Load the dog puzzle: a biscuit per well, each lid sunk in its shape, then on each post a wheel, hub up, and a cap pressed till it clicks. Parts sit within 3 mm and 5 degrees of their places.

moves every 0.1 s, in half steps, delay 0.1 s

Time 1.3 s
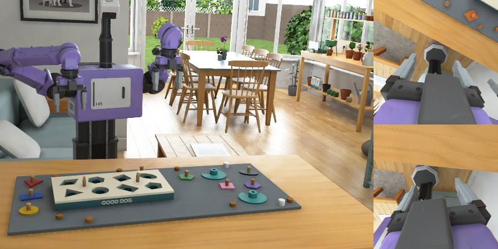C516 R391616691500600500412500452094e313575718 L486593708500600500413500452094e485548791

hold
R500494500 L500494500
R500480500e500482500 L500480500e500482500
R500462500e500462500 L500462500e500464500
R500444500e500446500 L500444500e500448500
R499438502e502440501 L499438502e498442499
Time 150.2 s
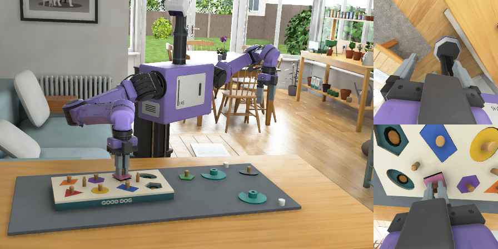C516 R453654623500600500418500443013e399617685 L598614773500600500435500424094e592570856

R500514500
R500512500
hold
hold
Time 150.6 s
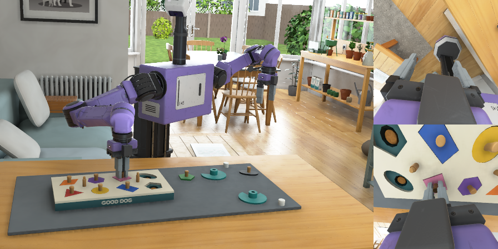C516 R453657623500600500418500443013e399618686 L598614773500600500435500424094e592570856

hold
R500500500500500500513
hold
hold
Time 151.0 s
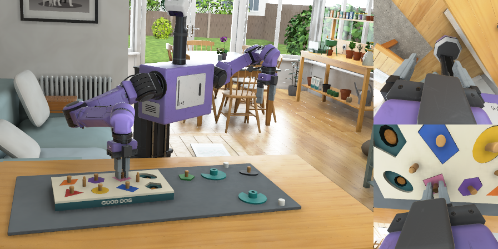C516 R453657623500600500418500443026e399618686 L598614773500600500435500424094e592570856

hold
R500498500
R500486500
R502470501
R507456504
R515450508
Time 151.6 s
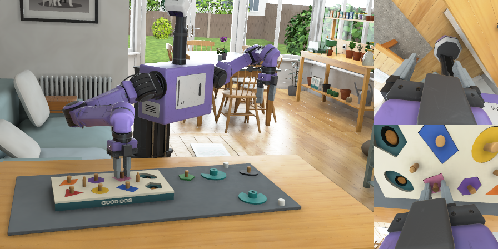C516 R453654623501600500418500443026e399616685 L598614773500600500435500424094e592570856

R529452514
R544458522501498502500
R564466531
R579476541
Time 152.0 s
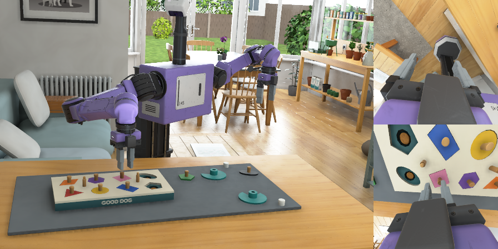C516 R457647625500600500418500443026e399612683 L598614773500600500435500424094e592570856

R601486551500498500500e524472455
R618496559
R630504566
R635510568501498498500
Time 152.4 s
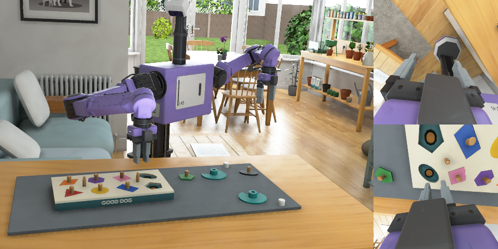C516 R471644632499600500418499442026e402607676 L598614773500600500435500424094e592569856

R638516570
R636518570
R618522561501498498500
R599524552
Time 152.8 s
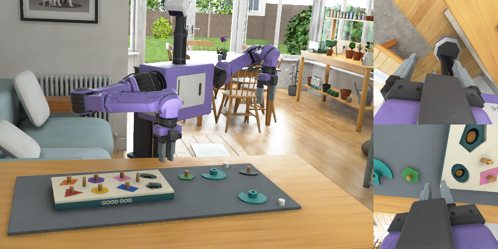C516 R495647644499600500419499442026e416595660 L598614773500600500435500424094e592569856

R574526538499498498500
R556524527499498498500
R537524518499498498500
R524522510
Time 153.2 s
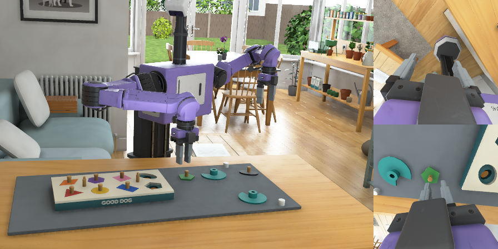C516 R507650650499600500419499441026e423590655 L598614773500600500435500424094e592569856

R512520505
R505516503
hold
R500504500
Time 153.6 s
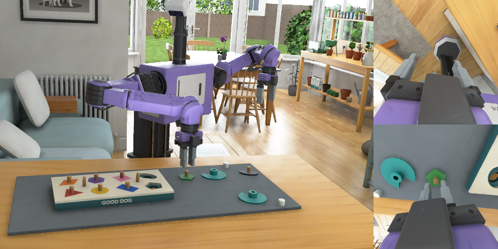C516 R510654651500600500420500440026e426589654 L598614773500600500435500424094e592569856

hold
hold
R498514501
R499530502
R497542503
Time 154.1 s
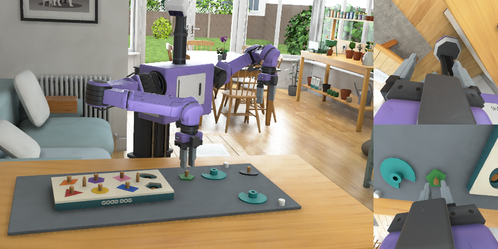C516 R510655651500600500420500440026e426589654 L598614773500600500435500424094e592569856

R499544502
R500538500
R500528500
hold
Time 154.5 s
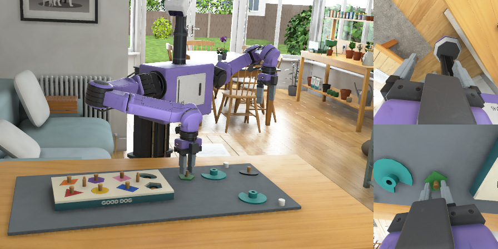C516 R509662652500600500420500440026e427590653 L598614773500600500435500424094e592569856

hold
R500502500
R500500500500500500474
hold
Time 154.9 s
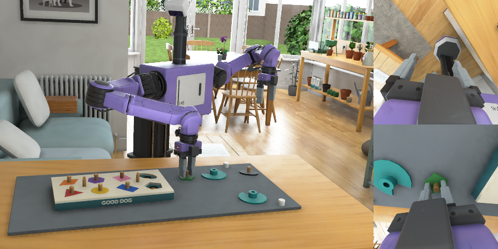C516 R509663652500600500420500440026e427590653 L598614773500600500435500424094e592569856

R500500500
hold
R499498498
R496486495
R492472488
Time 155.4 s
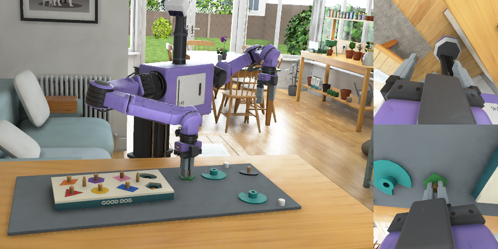C516 R509663651500600500420500440013e427590653 L598614773500600500435500424094e592569856

R484456475500506500500
R477446465500514500500
R466444450500524500500
R458446435500530500500
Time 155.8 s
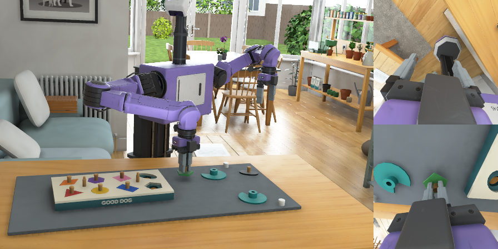C516 R507656648500600500418500443013e424591655 L598614773500600500435500424094e592569856

R443456415500534500500
R434464399500534500500
R426474386501536502500
R426480384501536502500
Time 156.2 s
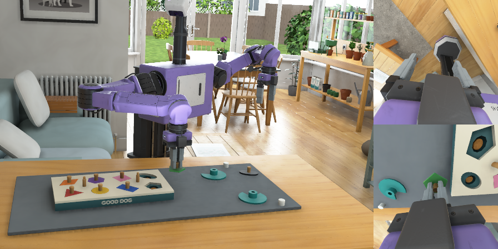C516 R497649632501600501408501462013e417594659 L598614773500600500435500424094e592569856

R433488395499536502500
R442494411498536501500
R454500428498536501500
R461502441498536501500
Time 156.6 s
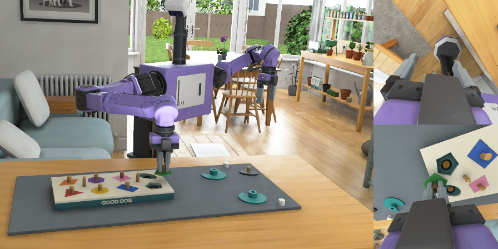C516 R487647617500600500402501481013e415596661 L598614773500600500435500424094e592569856

R470506455498532501500
R478512467500528500500
R485516477500522500500
R492518486500516500500
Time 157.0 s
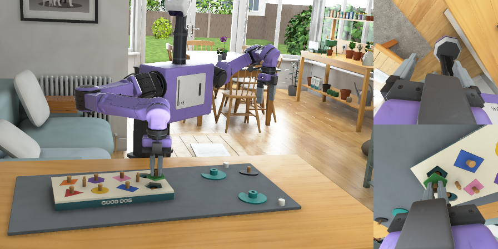C516 R483648611500600500400500496013e415596661 L598614773500600500435500424094e592569856

R496518493
R497516497
R500512500
R500508500
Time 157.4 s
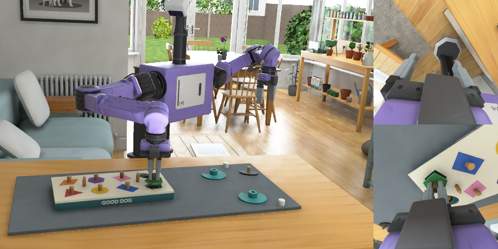C516 R482651609500600500400500501013e415596661 L598614773500600500435500424094e592569856

hold
hold
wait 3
R498506501
R499512502
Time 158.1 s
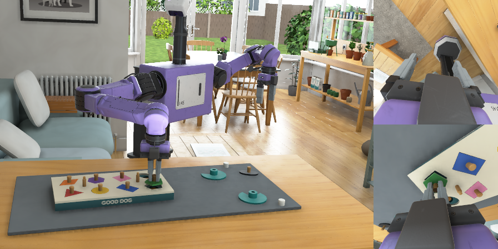C516 R482652609500600500400500501013e415596661 L598614773500600500435500424094e592569856

R499516502
R501516502
R500514500
R500514500
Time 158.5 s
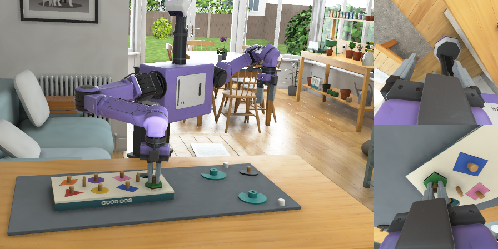C516 R482654610500600500400500501013e415596661 L598614773500600500435500424094e592569856

R500512500
R500512500
hold
hold
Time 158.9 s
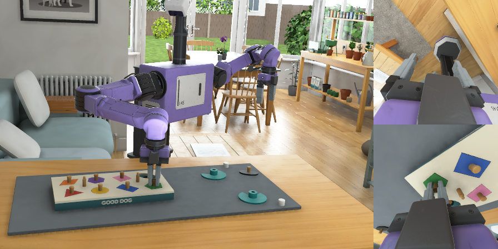C516 R482656610500600500400500501013e415596661 L598614773500600500435500424094e592569856

R500502500500502500500
hold
hold
hold
R500502500500500500513
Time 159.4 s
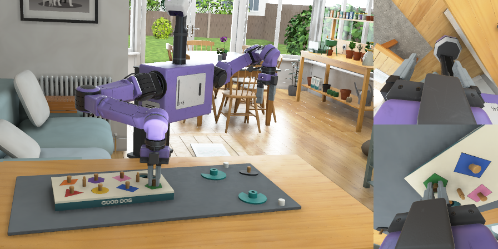C516 R482656609500600500400500502013e415596661 L598614773500600500435500424094e592569856

hold
hold
hold
R500492500
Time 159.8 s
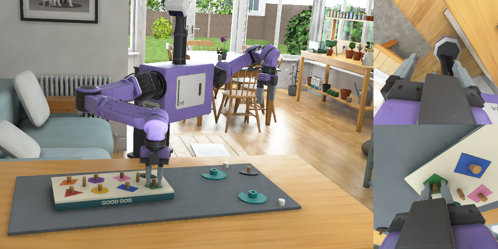C516 R482657609500600500400500502026e415596661 L598614773500600500435500424094e592569856

R500476500
R503462503500498500500
R508452506500494500500
R519452513500490500500
